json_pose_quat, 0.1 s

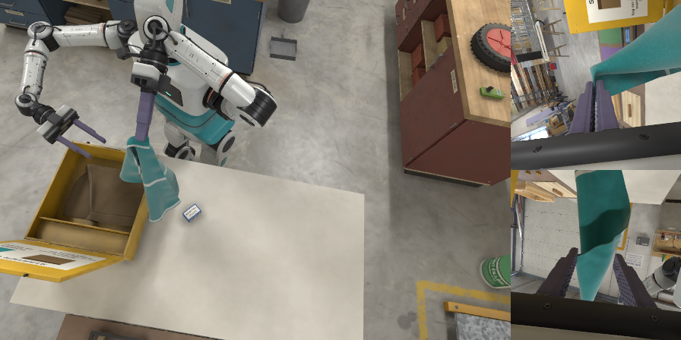R 448 -18 356, -14 97 -18, -99 -14 0, 58. L 394 225 629, 77 41 -50, -44 -24 -87, 4. Base. Camera 586 634 1330, -39 -17 -90, -60 79 11
{"right": {"position": [0.448, -0.018, 0.356], "rotation": [0.419, -0.579, 0.504, 0.485], "gripper": 0.058}, "left": {"position": [0.394, 0.225, 0.629], "rotation": [0.430, -0.742, 0.444, -0.260], "gripper": 0.004}, "base": [0.000, 0.000, 0.000]}

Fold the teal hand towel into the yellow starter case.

{"left": {"rotation": [0.431, -0.741, 0.444, -0.260], "gripper": 0.000}}
